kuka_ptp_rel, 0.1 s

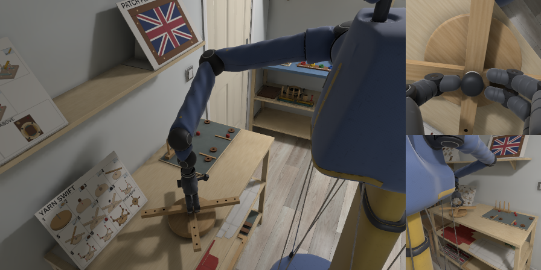R joints 78 5 -109 93 -72 -13 59, 628 149 98, 0 -1 -100, -47 88 -1, 35, tips 0 -30 159, 15 28 160, -15 28 160. Torso joints 941. Base. Camera 282 994 1112, 25 -78 -58, -96 -28 -4

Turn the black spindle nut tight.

PTP_REL {A1 0.88, A2 -0.31, A3 -1.17, A4 0.07, A5 1.12, A6 0.92, A7 -10.50}
GRIP(35.3)
